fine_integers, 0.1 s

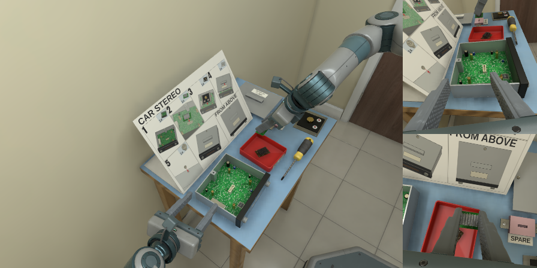R 620 -177 107, 49 -4 -87, -7 -100 0, 29. L 641 167 99, 9 -88 -47, -99 -10 0, 70. Base. Camera 406 423 815, 40 -50 -77, -82 -56 -7
61995,-17686,10740,30149,-982,7965,2874,64132,16736,9937,16521,-14899,9926,7020,0,0,0

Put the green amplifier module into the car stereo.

61828,-10420,10738,30207,-736,8089,0,64132,16748,9936,16520,-14897,9932,7020,-10,1,1
